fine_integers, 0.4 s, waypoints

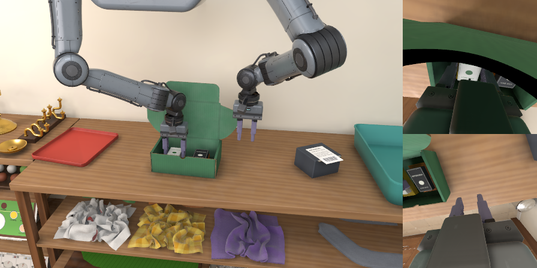R 126 -270 1023, 0 0 -100, 2 -100 0, 35. L 170 -7 907, 0 0 -100, 1 -100 0, 57. Base. Camera -966 -308 1544, 89 16 -43, 18 -98 1
12619,-27042,102260,31394,239,70,3456,16960,-685,90709,-31408,-91,69,5660,0,0,0

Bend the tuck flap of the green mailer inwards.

12616,-27042,102259,31395,240,69,3456,16973,-668,92491,-31406,-88,60,5902,13,-6,0
